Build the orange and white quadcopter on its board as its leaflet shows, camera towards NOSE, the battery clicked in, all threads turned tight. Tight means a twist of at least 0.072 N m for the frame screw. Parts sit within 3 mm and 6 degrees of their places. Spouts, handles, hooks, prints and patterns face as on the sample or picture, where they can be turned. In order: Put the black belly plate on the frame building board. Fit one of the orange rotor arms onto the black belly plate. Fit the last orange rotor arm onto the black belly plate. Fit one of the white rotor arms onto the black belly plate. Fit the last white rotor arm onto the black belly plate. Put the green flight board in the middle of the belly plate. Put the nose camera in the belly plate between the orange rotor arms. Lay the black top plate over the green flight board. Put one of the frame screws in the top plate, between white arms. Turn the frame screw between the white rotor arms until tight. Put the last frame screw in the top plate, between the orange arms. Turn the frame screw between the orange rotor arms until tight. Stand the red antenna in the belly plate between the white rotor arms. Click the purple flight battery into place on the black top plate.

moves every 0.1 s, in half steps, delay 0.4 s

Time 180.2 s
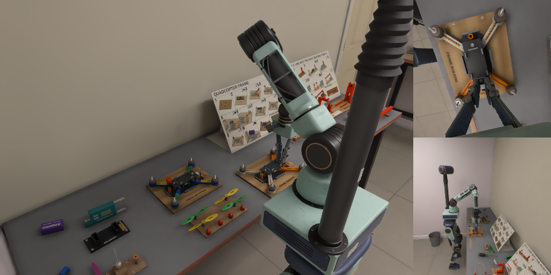C533 R576696516499600500425499566014e537561472

hold
hold
R500500500500502500500
R500500500500516500500e488508498
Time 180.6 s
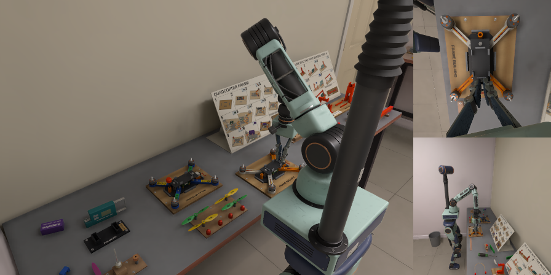C533 R576696516499600500419499558007e538560472

R501500498500532500500
R501500498500540500500
R501500498500540500500
R501500498500540500500
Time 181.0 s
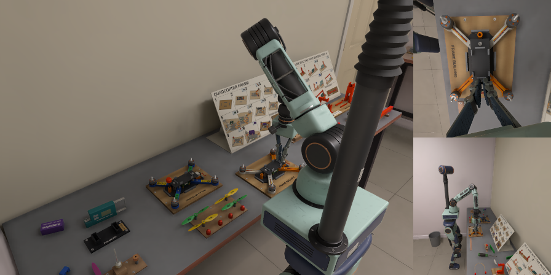C533 R576696516499600500422499562007e537561472

R501500498500536500500
R500500500500522500500
hold
hold
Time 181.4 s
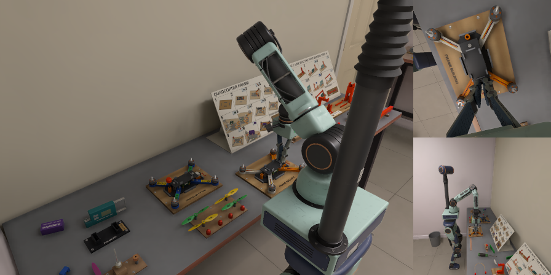C533 R576696516499600500444499583007e534563472

R499500502500490500510
R499500502500480500507
R499500502500468500500
R499500502500460500500e509496502
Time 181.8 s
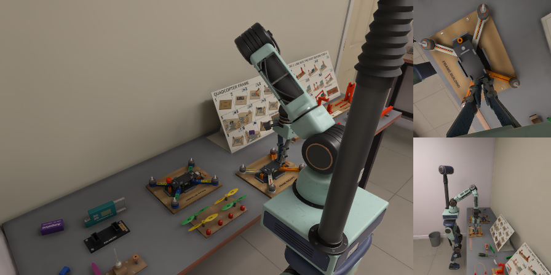C533 R576696515499600500452499588007e534563472

R499502502500464500500
R499502502500474500486
R500502500500486500500
hold
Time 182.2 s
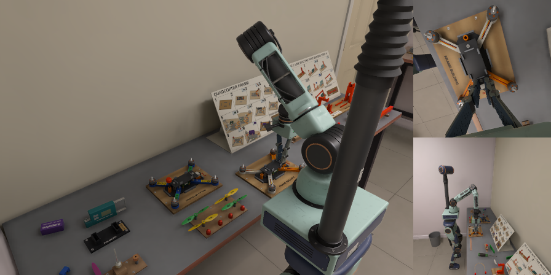C533 R576696516499600500434499575014e535562472

hold
hold
hold
R500500500500502500500
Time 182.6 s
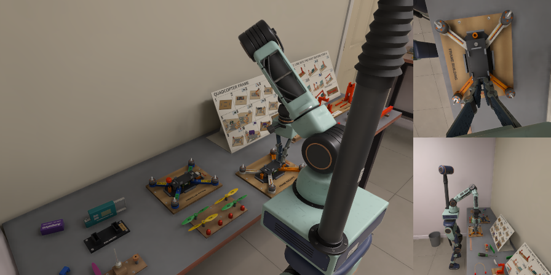C533 R576696516499600500425499566008e536561472

R500500500500514500500
R502500501500526500500
R501500498500532500500
R501500498500530500500
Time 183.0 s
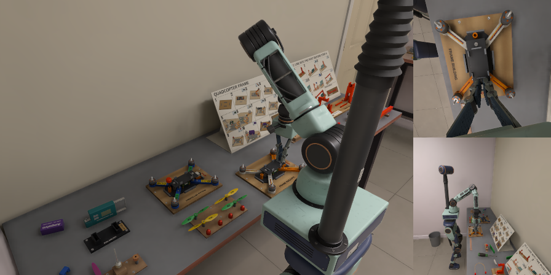C533 R576696516499600500425499567007e536561472

R500500500500518500500
hold
hold
R500500503500490500510
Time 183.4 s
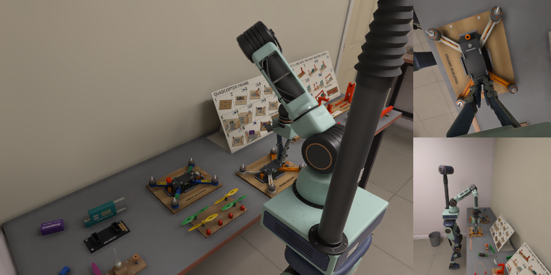C533 R576696516499600500441499581007e535562472

R502498504500474500506
R498498506500442500500e516490500
R496500505500424500493
R500500500500486500500
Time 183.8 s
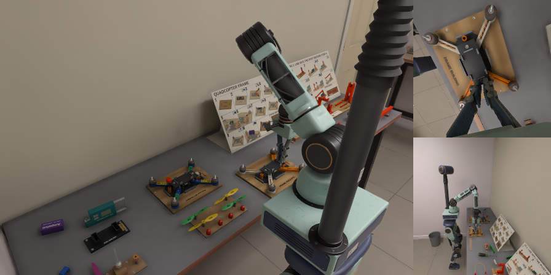C533 R576696516499600500441500581007e535563472

R503500497500566500500e477516499
R504500495500604500500
R504500495500594500505
R500500500500518500500e493506499
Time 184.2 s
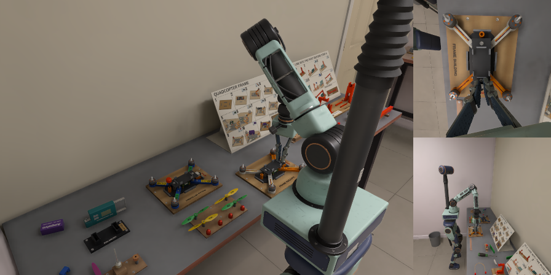C533 R576696516499600500419499559008e538561472

R498500506500434500500
R495500506500396500500e527480502
R496500505500406500494e526482501
R500500500500484500500
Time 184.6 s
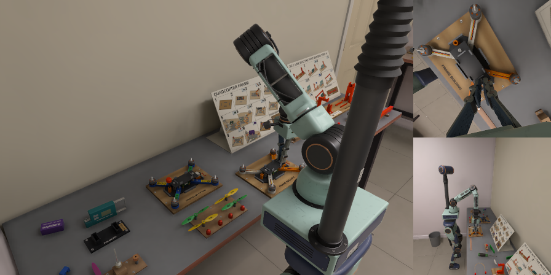C533 R576696516499600500458500591013e533564472

R504500495500564500500
R504500495500594500500
R504500495500584500500e470520498
R501500498500550500500
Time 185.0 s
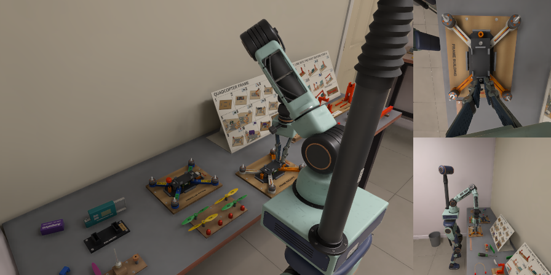C533 R576696516499600500419499559008e537561472

R500500500500518500500
hold
hold
R497500503500462500505
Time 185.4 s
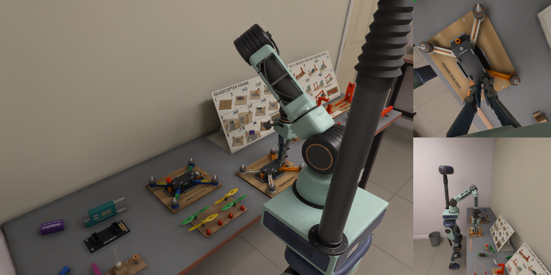C533 R577696515498600500464500593007e532565472

R496500505500424500500
R495500506500404500500e526480501
R496500505500410500494e523484501
R499500502500484500500
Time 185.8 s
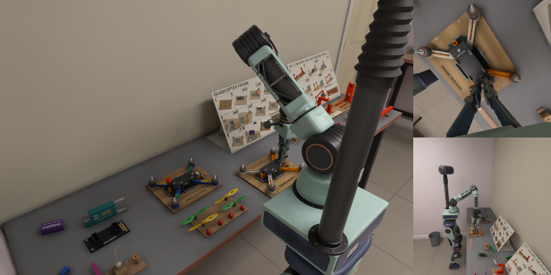C533 R576696516499600500455500589008e533564472

R505500497500566500500
R504500495500594500500
R502500494500584500500e471518497
R500500497501550498500
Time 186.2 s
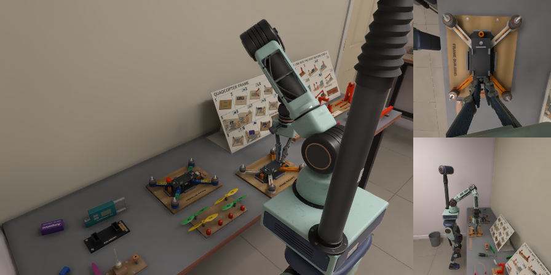C533 R576696516499600500419499559008e537561472

R500500500500518500500
hold
R499500502500500500500
hold
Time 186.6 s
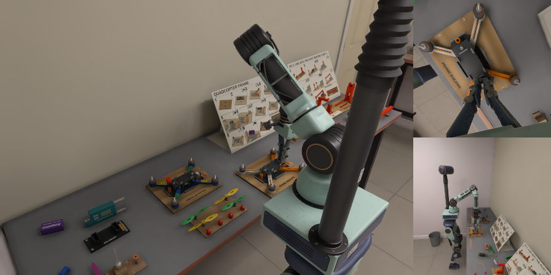C533 R577696515499600500464500593008e532565472

R499500502500498500506
R499500502500486500500
R496500502500472500500
R496500502500454500500
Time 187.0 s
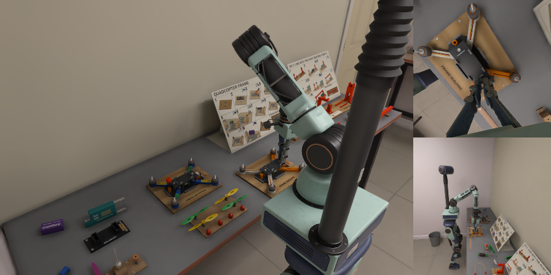C533 R577696515499600500465500594008e532565472

R496500502500444500500
R497502500500450500500
R497502500500464500486e507494501
R498500499500482500500
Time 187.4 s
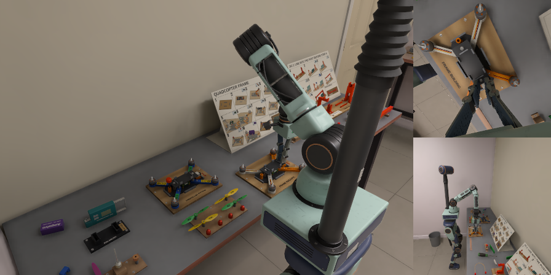C533 R576696516499600500447500585014e534563472

R500500500500494500500
hold
hold
hold
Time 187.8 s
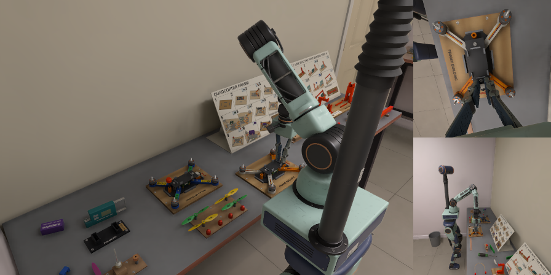C533 R576696516499600500425499567008e536562472

R500500500500504500500
R500500500500514500500
R500500500500526500500
R500500500500532500500
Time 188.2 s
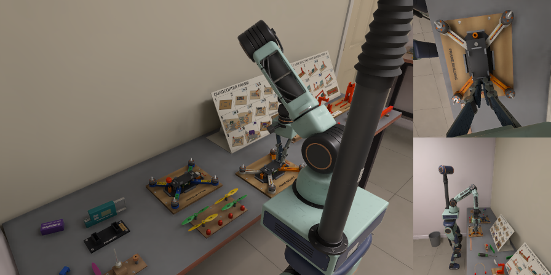C533 R576696516499600500425499566007e536562472

R500500500500530500500
R500500500500520500500
hold
hold
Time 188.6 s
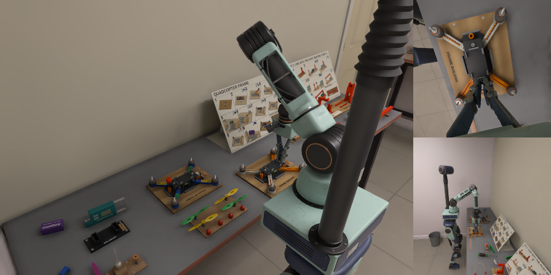C533 R576696516499600500437500577007e535563472

R500500500502500501510
hold
hold
hold
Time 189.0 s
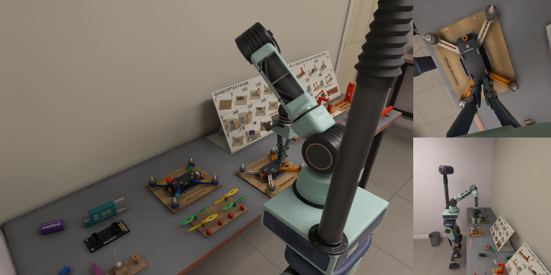C533 R576696515499600500443500582007e534563472

R500498500
R500484500
R503464503500500500523e493486481
R513444519507500498500
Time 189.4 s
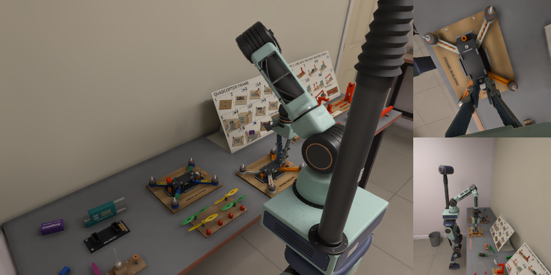C533 R576696516499600500443499582017e534562472

R525432542515500497500
R544444574529498496500
R559464597539496494500
R567482607535494493500e548496527
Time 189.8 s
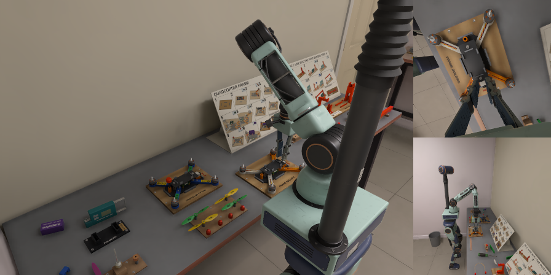C533 R577688517499600502443498582029e534559468

R568492608525494492500
R569498611514496493500
R567500609505496491500
R568502608496496483500e503586568
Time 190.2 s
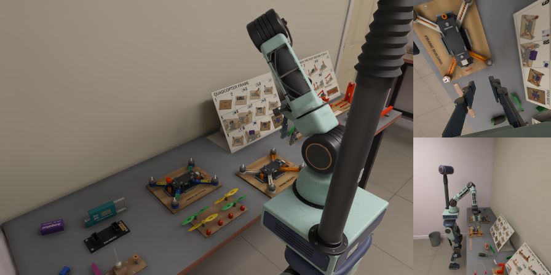C533 R588679537502596526441480578040e543554469

R568502608489498475500
R561506599488502474500
R555508586490502478500
R539514562494500485500
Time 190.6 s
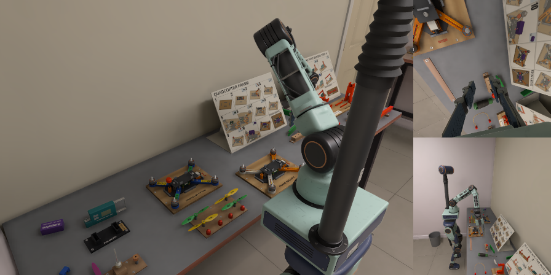C533 R603679561509595530437482575040e548568483

R523518535
R510510516
R503504505501500498500
hold
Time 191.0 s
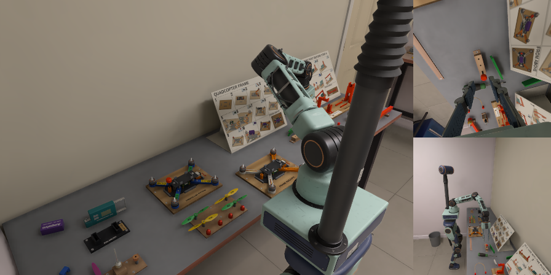C533 R615681580524595522436499577040e552588495

hold
R501516498
R500534500
R500544500
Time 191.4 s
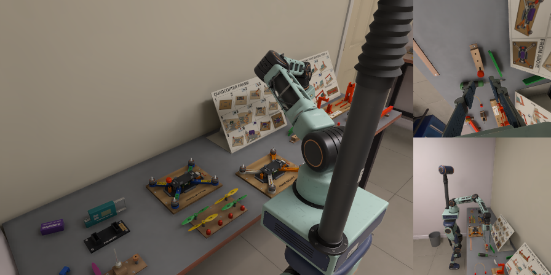C533 R616682582525594522436499577040e553590496

R500544500
R500534500e499520504
R500520500e497516503
R500508500
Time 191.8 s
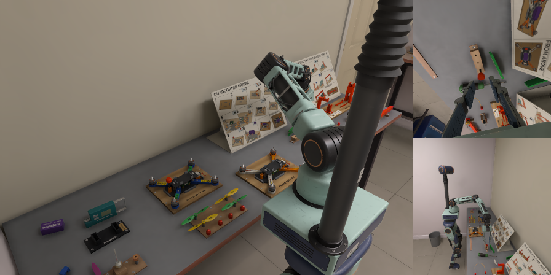C533 R616688582525594522436499577040e553593497

hold
hold
R500500500500502500473
hold
